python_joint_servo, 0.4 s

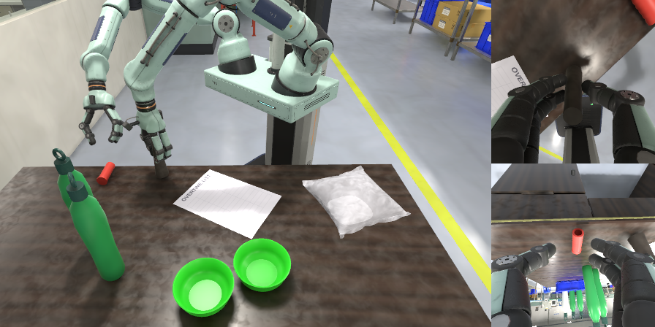R joints 41 55 39 96 -43 27 -131, 704 -220 103, 35 48 -80, -70 71 12, 58, tips 0 -41 177, 15 39 178, -15 39 178. L joints -25 58 -8 88 -31 50 111, 615 12 100, -1 1 -100, 0 -100 -1, 22, tips 0 25 176, 15 -18 177, -15 -19 177. Torso joints 486. Camera 1014 851 715, -56 -57 -60, -71 71 -1
right.servo_j([0.708, 0.957, 0.673, 1.668, -0.758, 0.476, -2.292])
right.gripper.move(0.058)
right.move_thumb(0.000, -0.041, 0.177)
right.move_index(0.015, 0.039, 0.178)
right.move_middle(-0.015, 0.039, 0.178)
left.servo_j([-0.434, 1.009, -0.144, 1.543, -0.539, 0.871, 1.937])
left.gripper.move(0.022)
left.move_thumb(0.000, 0.025, 0.176)
left.move_index(0.015, -0.018, 0.177)
left.move_middle(-0.015, -0.019, 0.177)
torso.move(0.486)

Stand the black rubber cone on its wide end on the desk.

right.servo_j([0.708, 0.958, 0.673, 1.667, -0.758, 0.477, -2.293])
right.move_thumb(0.000, -0.041, 0.176)
right.move_middle(-0.015, 0.040, 0.178)
left.servo_j([-0.430, 1.018, -0.144, 1.548, -0.534, 0.845, 1.946])
left.gripper.move(0.007)
left.move_thumb(0.000, 0.018, 0.174)
left.move_index(0.015, -0.014, 0.176)
left.move_middle(-0.015, -0.014, 0.175)
